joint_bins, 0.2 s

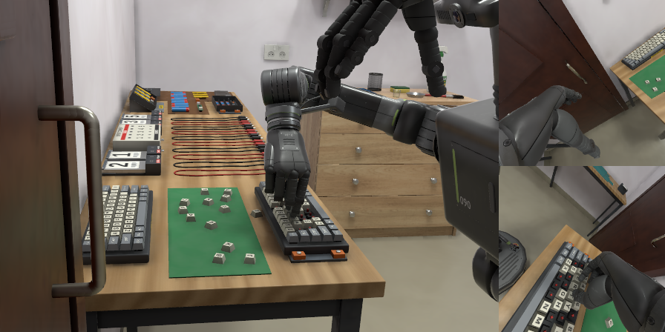R joints 117 40 -87 109 113 -66 -19, 449 -52 50, 1 -8 -100, 5 100 -8, 9, tips 15 28 124, 16 61 124, 7 43 74, -10 40 66, -22 39 59. L joints 153 55 -83 92 97 -106 39, 460 300 320, 0 0 -100, -100 0 0, 96, tips 15 12 123, 21 -106 124, 4 -106 125, -13 -107 122, -28 -104 102. Torso joints 128. Base. Camera 678 793 387, -17 -94 -29, -99 16 4

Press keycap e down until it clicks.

130 128 130 127 131 125 128 30 128 128 128 128 128 128 128 128 128 128 128 128 128 128 128 128 128 128 128 128 128 128 255 128 128 128 128 128 128 128 128 128 128 128 128 128 128 128 128 128 128 128
